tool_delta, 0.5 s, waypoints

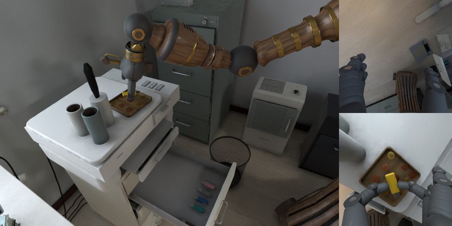R -167 405 593, -30 95 10, -11 -13 99, 16, tips 0 -22 129, 23 86 142, 0 11 132, -23 83 143. L 129 463 -117, 0 100 0, -40 0 92, 126, tips 0 76 145, 23 -74 147, 0 -74 147, -23 -74 147. Camera 852, -5 65 76, 100 7 0

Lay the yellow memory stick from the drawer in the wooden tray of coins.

R493495517500500500485t500504498i500503498m500495498r500504497 L497500500500500500500
